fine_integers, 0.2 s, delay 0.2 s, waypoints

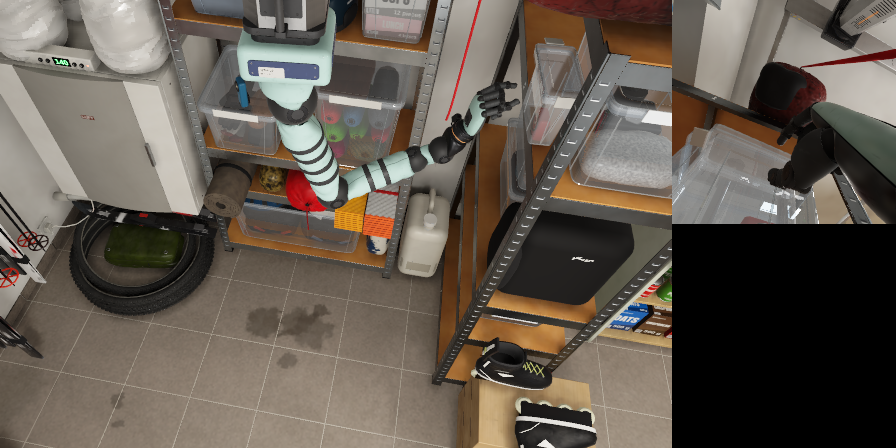R 147 -536 1486, 9 -92 39, -10 38 92, 21, tips 15 21 125, 23 71 125, 5 44 74, -11 40 66, -27 38 60. Base. Camera -903 -138 2341, 58 2 -81, 7 -100 3
14731,-53617,148635,11695,261,1432,2130,1531,2119,12471,2264,7110,12543,500,4389,7426,-1133,4038,6597,-2706,3773,5983,0,0,0

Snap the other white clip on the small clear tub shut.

20922,-54165,148955,11533,-723,978,2137,1529,2139,12469,2212,7129,12545,500,4353,7381,-1138,3999,6617,-2714,3772,5984,-1,-11,0
